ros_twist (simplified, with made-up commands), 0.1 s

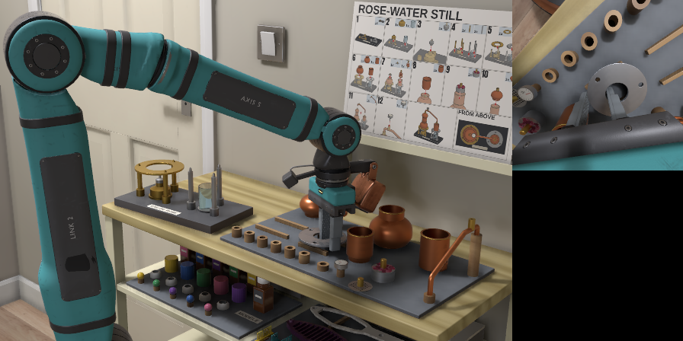R 502 -139 31, 0 0 -100, 26 97 0, 32. Camera -443 -1133 598, 58 76 -29, 80 -61 0

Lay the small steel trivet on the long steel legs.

twist: {linear: {x: -0.031, y: 0.155, z: 0.126}, angular: {x: 0.03, y: 0.00, z: 0.42}}
gripper: {position: 0.020}
